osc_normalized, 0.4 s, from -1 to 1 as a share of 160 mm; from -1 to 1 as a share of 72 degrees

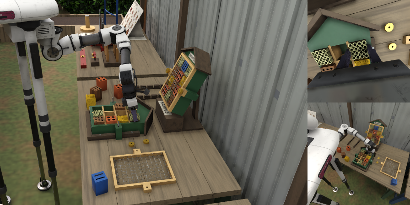R 500 -440 850, 18 -7 -98, -34 -94 0, 50. Base. Camera -198 -1605 1730, 49 71 -51, 84 -54 6

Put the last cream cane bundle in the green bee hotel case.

[0.001, -0.003, -0.018, -0.003, -0.002, 0.000, -0.14, 0.000, 0.000, 0.000]
